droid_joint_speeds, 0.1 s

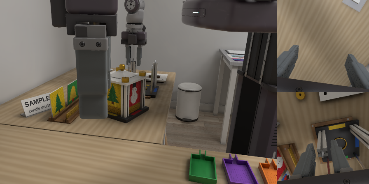R joints 3 17 62 100 26 1 -104, 309 -198 110, -1 1 -100, -96 26 1, 32. L joints 43 52 -4 94 0 38 -43, 398 504 216, 0 0 -100, 0 100 0, 94. Torso joints 834. Base. Camera 372 799 314, -8 -94 -32, -100 8 3

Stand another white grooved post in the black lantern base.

[0.16, 0.48, -1.28, 0.81, -0.08, 0.00, 0.32, 0.60, -0.01, 0.00, 0.00, 0.00, 0.00, 0.00, 0.01, 0.00, -0.001, 0.000, 0.000, 0.00]
